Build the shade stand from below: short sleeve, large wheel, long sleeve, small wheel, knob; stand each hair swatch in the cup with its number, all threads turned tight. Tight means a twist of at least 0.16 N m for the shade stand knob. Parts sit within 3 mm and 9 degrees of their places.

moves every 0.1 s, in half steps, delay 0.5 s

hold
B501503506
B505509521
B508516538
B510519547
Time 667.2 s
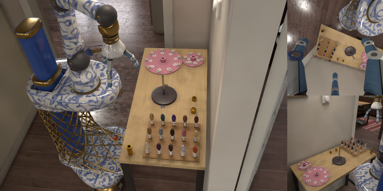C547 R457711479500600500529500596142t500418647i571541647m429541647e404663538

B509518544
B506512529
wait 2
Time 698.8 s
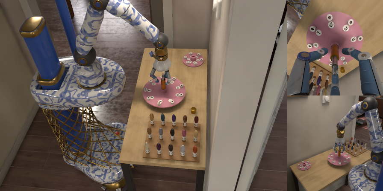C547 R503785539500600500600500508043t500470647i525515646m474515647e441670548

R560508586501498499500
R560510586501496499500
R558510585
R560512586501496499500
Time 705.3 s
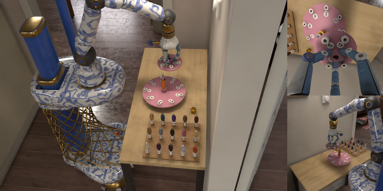C547 R511763550500600500542500591026t500480646i520511646m483511646e438669547

R498538496500488500500
R500534497499492501500
R500522500
R500512500500498500500
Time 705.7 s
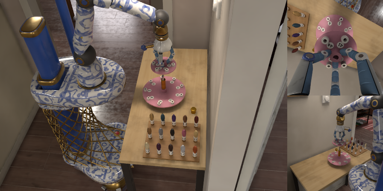C547 R504757539500600500526500597026t500480646i520511646m483511646e428666546

hold
hold
Ri480489489
hold
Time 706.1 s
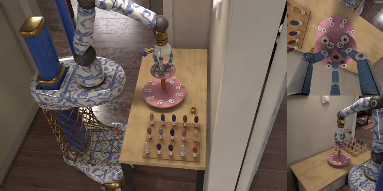C547 R503764537499600500518500598026t500480646i520511646m483511646e430667545

hold
R500508500500502500500t500512495i482491491m516491491
R500518500500504500500t501511495i484492492m515492492
R500526500500504500500t501510496i485492493m513493493
R500530500t501509496i486492493m513493494
R499532501i487493493m512493494
R500532500500500503500t501508497i487493494
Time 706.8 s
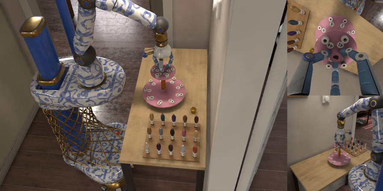C547 R503765537500600500517500598026t500480646i520511646m483511646e431667545

R503530500502500513500m512494495
R504528498504500522500t500506498i491495496m509496496
R503524500502500518500t500502499i497498499m503499499
R500518500t500500499i500501500m499500500
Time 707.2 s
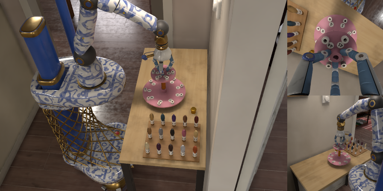C547 R503770537500600500520500598026t500480646i520511646m482511646e433668544

R499510501t500499500i500501500m498500500
R500504500t500499500i501501500m498501500
Rt500498500i501501500m498501500
Rt500493500i504503499m495503500
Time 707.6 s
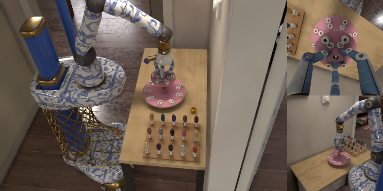C547 R503776537491600501520501598027t500479647i520511646m482511647e441671542

Ri505503500m495503500
Ri503502500
Ri500500501
Ri499499500
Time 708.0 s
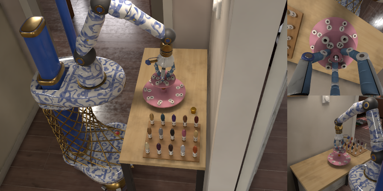C547 R503779538488599501520501598031t500478647i522513647m480511647e443672541

R500498500t500498500i501500500m498501500
R500488500
R498476496501498499500
R496466480501496499500
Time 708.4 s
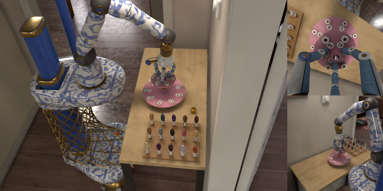C547 R503779537488599501520501598042t500471647i526515647m475514647e443672541

R498462463500494497500
R514476440500492497500
R533494425500490494500e522514479
R553512421500490494500
R567522429500488494500
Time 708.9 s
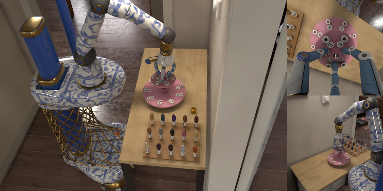C547 R503777537488599502519501598045t500469647i527515647m474515647e442671541

R576530437500488494500
R582536445500488494500
R583542456498490493500
R582552466498490493500
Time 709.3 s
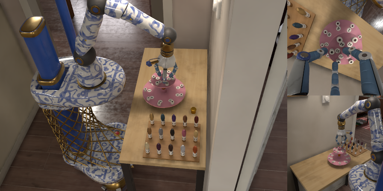C547 R506772526491600502514500599046t500469647i527515647m473515647e442672538

R571568478498488493500
R557580487498488493500
R537584495498490493500
R520580499498492493500
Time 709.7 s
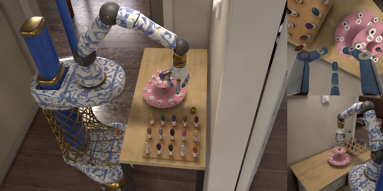C547 R521777512494600502505499600046t500469647i527515647m473515647e454681530

R509560502500494494500
R503536503
R499516501
R499506501
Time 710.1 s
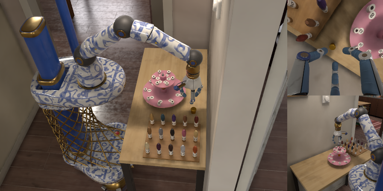C547 R536791507497600501497499600046t500469647i527515647m473515647e467694525

R500502500
hold
hold
hold
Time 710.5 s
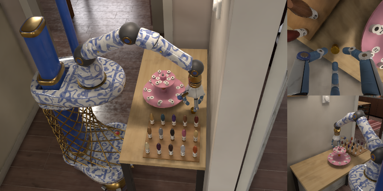C547 R539803507500600500493500600046t500469647i527515647m473515647e471700523

R500506500
R500516500
R500524500
R500526500t500503500i497499500m503499500
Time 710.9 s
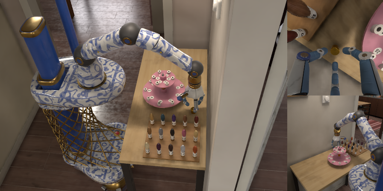C547 R539804507500600500493500600046t500469647i527515647m473515647e471701523

R500522500t500505500i495498500m504498500
R500514500t500505500i495497500m504498500
Rt500505500i495497500m504497500
Rt500505500i495497500m504497500
Rt500505500i495497500m504497500
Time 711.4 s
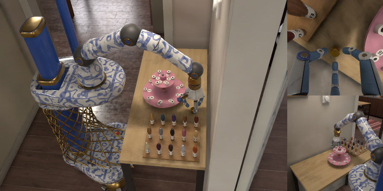C547 R539807507500600500493500600046t500469647i527515647m473515647e472702523

Rt500505500i495497500m505498500
Rt500500499i499499500m505498500
Rt500500499m502499500
Rt500508497i491494495m507496496
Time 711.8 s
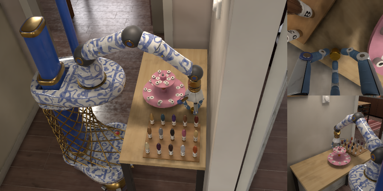C547 R539811507500600500493500600035t500475647i522513647m478513647e473704522

Rt500513495i484491492m513492493
R500498500t500514495i483491492m514492493
R500488500500498500500t500512495i484491492
R496474502500496500500i485490492m514492493
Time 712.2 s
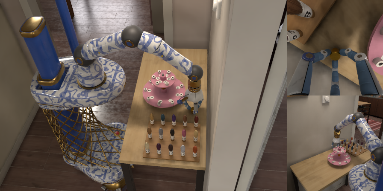C547 R539810507500600500493500600027t500478647i519511648m482510647e473704522

R488452511500488500500
R478432521500478500500
R469418528500470500500t500513495i485489492m515491492
R461414535500468500500t500514494i483488490m517490490
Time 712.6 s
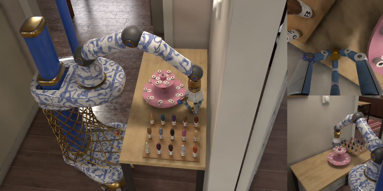C547 R539810507500600500493500600024t500480646i517511647m483510646e473704522

R455416540500466500500t500516493i481487489m519489489
R453418543499466501500t500517492i480487488
R448420545499466501500
R446422548501466501500
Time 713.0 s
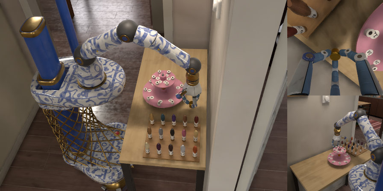C547 R536799510500600500481500598024t500480646i517511647m483510646e469697524

R443424548501466501500
R443428551500466503500
R442428552500466503500
R444430550501466501500
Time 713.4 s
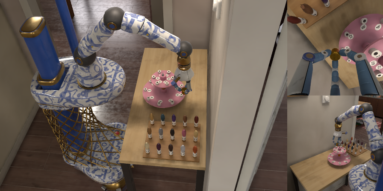C547 R527782518501600499458501591024t500480646i517510647m483510646e457683528

R448436542501470501500
R458448535501476501500
R470472524501482501500
R481498515500486500500
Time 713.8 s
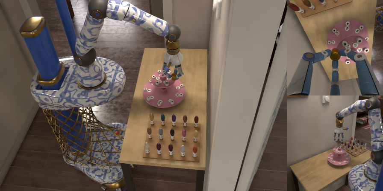C547 R515767528501600499437501578024t500480646i517510647m483510646e442673535

R492528506499484501500
R497546503500482503500
R500546500501486501500
R499534501500492500500
